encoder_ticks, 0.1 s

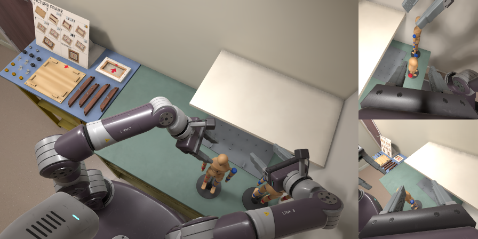R joints 48 4 -6 99 -126 -92 -101, 389 -283 566, 53 62 -58, 77 -64 1, 67. L joints -37 -2 0 94 -150 -58 -53, 327 -135 547, 14 -64 -76, -98 -17 -4, 56. Torso joints 771. Base. Camera 55 -173 1284, 39 21 -90, 49 -87 0
2591,2093,1980,3171,615,1002,903,67,1623,2024,2053,3118,341,1389,1443,56,771,0,0,2048

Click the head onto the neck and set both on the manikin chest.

done
